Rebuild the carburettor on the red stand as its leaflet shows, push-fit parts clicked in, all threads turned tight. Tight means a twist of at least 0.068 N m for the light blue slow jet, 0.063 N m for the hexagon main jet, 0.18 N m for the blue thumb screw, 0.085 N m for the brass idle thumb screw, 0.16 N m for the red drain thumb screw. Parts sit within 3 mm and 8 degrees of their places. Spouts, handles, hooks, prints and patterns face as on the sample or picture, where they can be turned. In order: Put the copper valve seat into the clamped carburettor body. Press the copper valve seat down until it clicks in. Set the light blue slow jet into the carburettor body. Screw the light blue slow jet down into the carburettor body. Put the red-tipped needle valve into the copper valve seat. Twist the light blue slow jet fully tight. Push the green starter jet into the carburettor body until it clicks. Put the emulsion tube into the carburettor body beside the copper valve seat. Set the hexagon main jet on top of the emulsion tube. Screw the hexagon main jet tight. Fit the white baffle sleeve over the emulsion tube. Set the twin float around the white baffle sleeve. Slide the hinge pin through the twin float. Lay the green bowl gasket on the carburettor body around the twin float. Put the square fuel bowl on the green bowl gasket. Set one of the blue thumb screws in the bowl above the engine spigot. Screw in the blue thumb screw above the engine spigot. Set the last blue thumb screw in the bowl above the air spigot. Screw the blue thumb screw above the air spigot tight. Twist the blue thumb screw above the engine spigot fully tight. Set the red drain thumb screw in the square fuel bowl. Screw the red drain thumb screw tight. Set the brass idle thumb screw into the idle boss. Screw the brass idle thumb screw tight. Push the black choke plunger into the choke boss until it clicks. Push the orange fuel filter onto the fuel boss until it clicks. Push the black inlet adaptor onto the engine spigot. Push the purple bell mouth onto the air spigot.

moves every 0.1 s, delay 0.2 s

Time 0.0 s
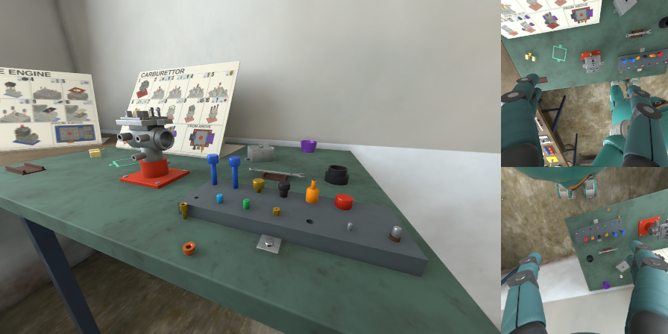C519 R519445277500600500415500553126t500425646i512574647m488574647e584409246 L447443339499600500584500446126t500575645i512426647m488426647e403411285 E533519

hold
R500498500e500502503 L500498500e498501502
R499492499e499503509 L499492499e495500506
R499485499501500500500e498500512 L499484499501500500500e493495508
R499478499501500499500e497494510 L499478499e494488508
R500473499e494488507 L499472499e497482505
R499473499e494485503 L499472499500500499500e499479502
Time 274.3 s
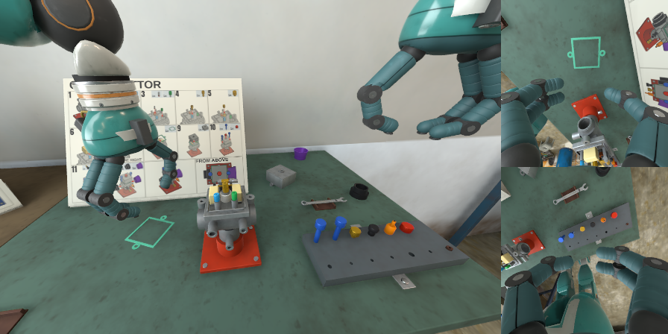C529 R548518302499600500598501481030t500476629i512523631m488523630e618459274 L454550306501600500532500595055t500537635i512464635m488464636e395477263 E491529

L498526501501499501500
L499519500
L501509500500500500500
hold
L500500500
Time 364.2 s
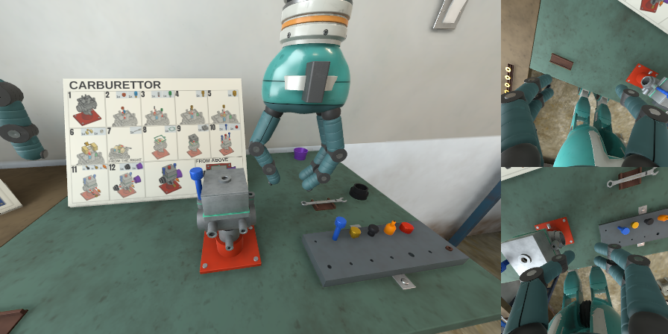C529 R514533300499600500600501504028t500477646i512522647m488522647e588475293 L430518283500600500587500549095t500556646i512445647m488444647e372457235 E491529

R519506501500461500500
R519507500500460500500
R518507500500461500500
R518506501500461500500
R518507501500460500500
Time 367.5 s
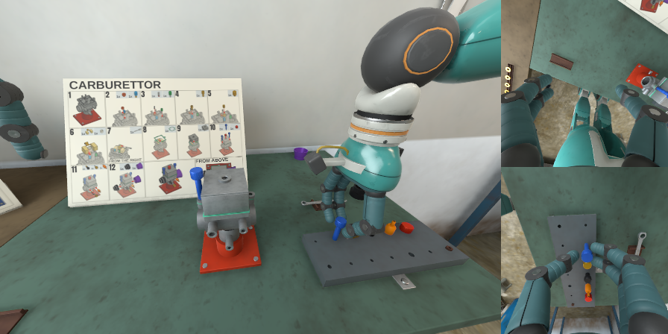C529 R537556301500600500484500599014t500484646i512516647m488516647e608481282 L430518283500600500587500549095t500556646i512445647m488444647e372457235 E491529

Rt500501499i500495500m500494500
Rt500505498i500497499m500497499
Rt500510495i500494497m500494497
Rt500515493i500492496m500492495
Ri500491496m500491495
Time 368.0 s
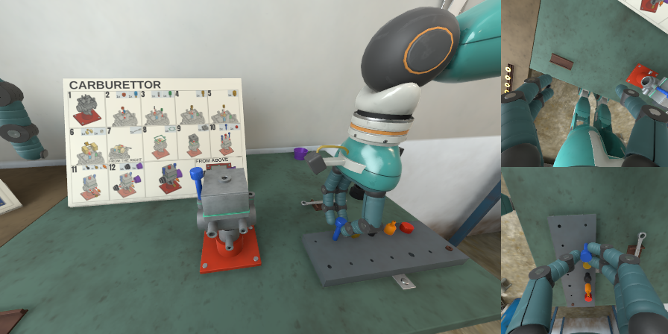C529 R537556301500600500484500599008t500487646i512513647m488512647e608481282 L430518283500600500587500549095t500556646i512445647m488444647e372457235 E491529

R500498500t500514494i500490496m500490496
R500494500
R500490500
R500488500t500512494
R496483500501504500500
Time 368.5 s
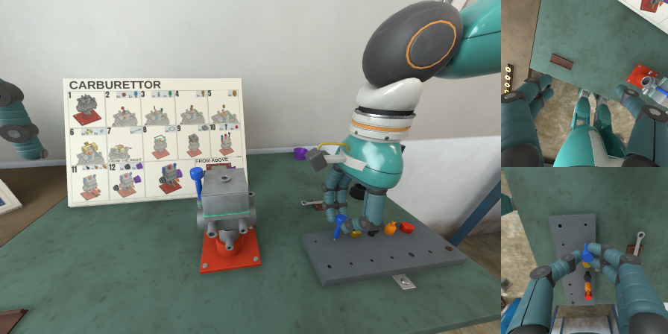C529 R537554301500600500484500599005t500490645i512513646m488512646e608481282 L430518283500600500587500549095t500556646i512445647m488444647e372457235 E491529

R488477501501511500500
R478474500500520500500
R466472501499529500500
R459472501499536500500
R457472501500538500500e462491520
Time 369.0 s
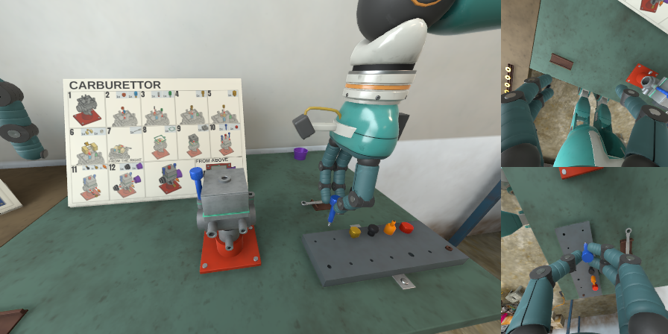C529 R530543301500600500506500600005t500490645i512513646m488512646e605477285 L430518283500600500587500549095t500556646i512445647m488444647e372457235 E491529

R457472501500538500500e461488518
R458472500500538500500
R461474500500535500500
R466477501501531501500
R475486501501524501500
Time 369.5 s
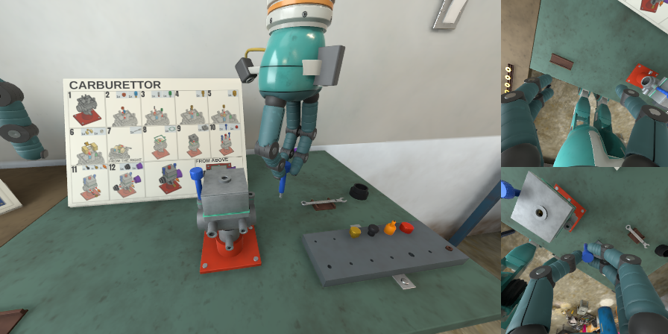C529 R508528301500600499569500572005t500490645i512513646m488512646e584472295 L430518283500600500587500549095t500556646i512445647m488444647e372457235 E491529

R486499500500514500500
R493506500500506500500
hold
hold
hold
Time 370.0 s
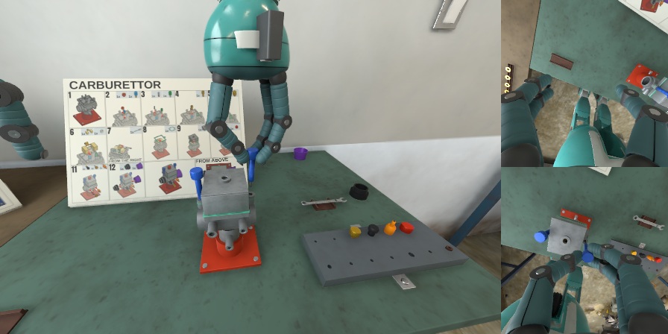C529 R498524301500600500587500548005t500490645i512513646m488512646e573470298 L430518283500600500587500549095t500556646i512445647m488444647e372457235 E491529

hold
R500500500500501500500
hold
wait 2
R500502500
R500504500
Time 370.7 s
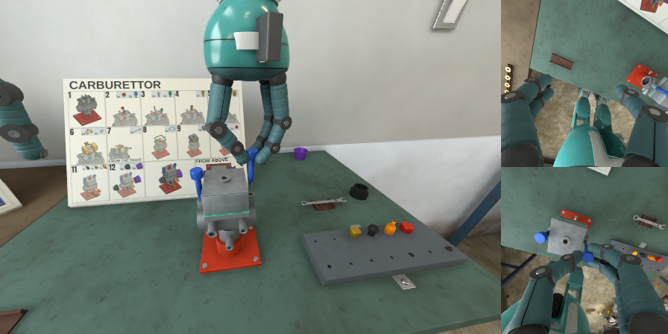C529 R498524301500600500588500548005t500490645i512513646m488512646e573470297 L430518283500600500587500549095t500556646i512445647m488444647e372457235 E491529

R500505500
R500504500
R500503500
R500503500
R500503500t500511496i500489496
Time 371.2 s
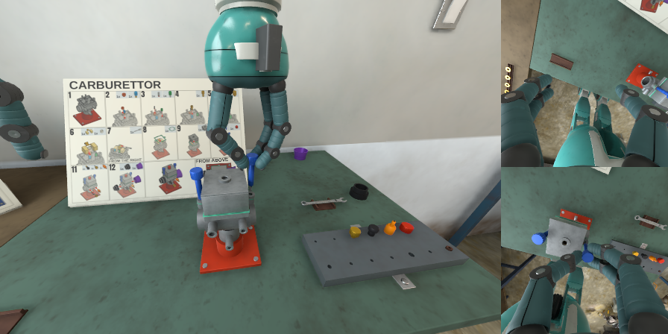C529 R498526301500600500588500548005t500490645i512513646m488512646e573471297 L430518283500600500587500549095t500556646i512445647m488444647e372457235 E491529

R500503500
R499503500
R499503499
R499503499
R499503500
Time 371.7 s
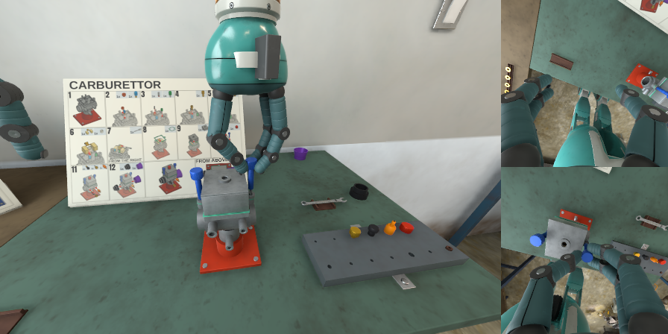C529 R498528301500600500588500548005t500489646i512512646m488511646e573472297 L430518283500600500587500549095t500556646i512445647m488444647e372457235 E491529

R499503500
R499503500
R500503500
R500503500
R500500500
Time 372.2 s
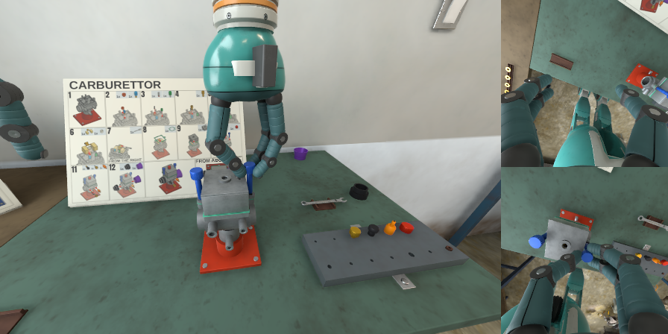C529 R497530301500600500588500548005t500489646i512512646m488512646e572473297 L430518283500600500587500549095t500556646i512445647m488444647e372457235 E491529

hold
hold
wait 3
R499501500500522500500
R499501501500544500500
R499501501500552501500
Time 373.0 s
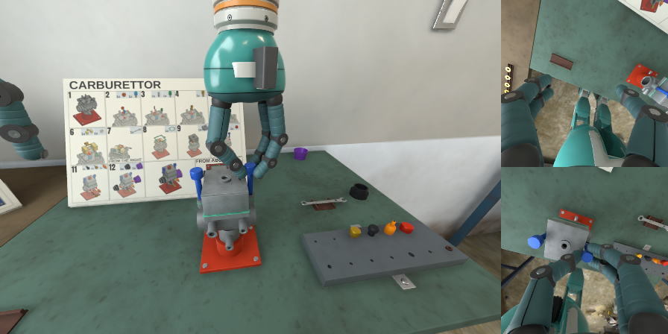C529 R497530301500600500589500545005t500489646i512512646m488512646e572473297 L430518283500600500587500549095t500556646i512445647m488444647e372457235 E491529

R500501501500553501500
R500501501500554500500
R500501500500553500500
R500501500500553501500
R501501500500553501500
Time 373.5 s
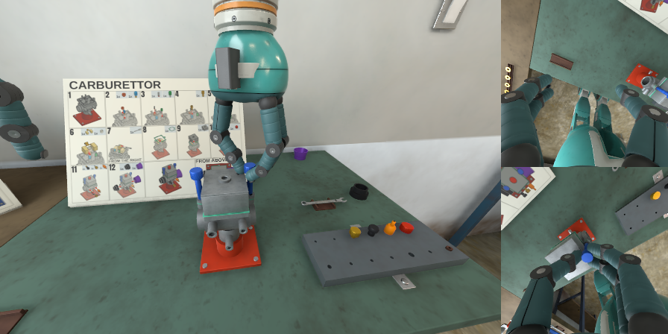C529 R497530302500600501582500442005t500489646i512512646m488511646e572474297 L429518283500600500587500549095t500556646i512445647m488444647e372457235 E491529

R501501499500554500500
R500501499499554500500
R500501499499553501500
R500501498500553501500
R500501498500553500500t500513494
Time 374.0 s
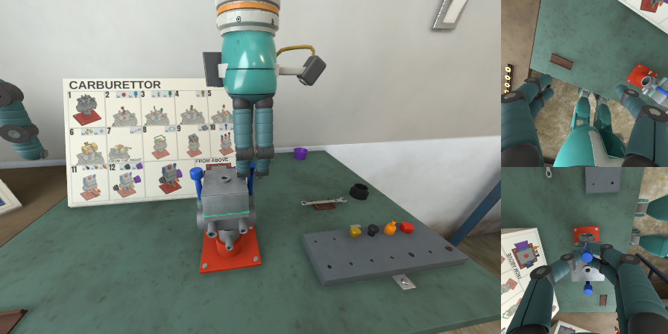C529 R498530302500600500506500400005t500489646i512512646m488511646e573476297 L430518283500600500587500549095t500556646i512445647m488444647e372457235 E491529

R500501498500554500500
R499501498500553501500
R499501498500549501500
R499501498500531500500
R498501498500512500500
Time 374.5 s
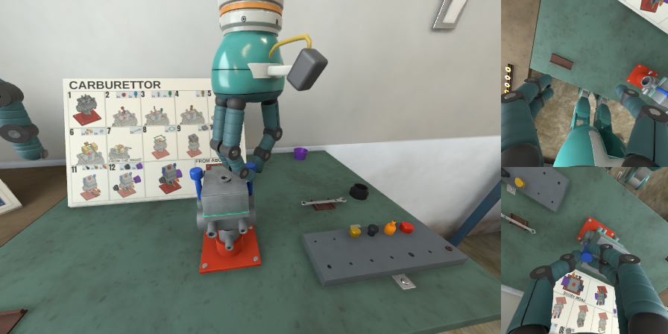C529 R499530302500600501420501440005t500489646i512511646m488511646e573477297 L430518283500600500587500549095t500556646i512445647m488444647e372457235 E491529

hold
hold
R500500500500500500500
hold
hold
hold
